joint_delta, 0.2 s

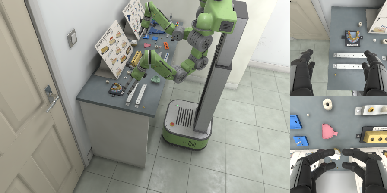R joints 4 -2 69 63 106 165 12, 552 -225 131, 20 0 -98, 0 100 1, 15, tips 18 -15 131, 18 16 130, -18 15 131, -18 -15 131. L joints 47 -11 72 79 127 165 162, 443 457 182, 46 0 -89, 0 -100 0, 126, tips 18 74 147, 18 -74 147, -18 -74 147, -18 74 147. Torso joints 623. Base. Camera 123 1403 1085, 16 -68 -71, -96 -26 3

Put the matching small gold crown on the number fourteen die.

R498500501500498500501501t500500500i500500500m500500499r500500500 L502502498499502500500500 B502485500
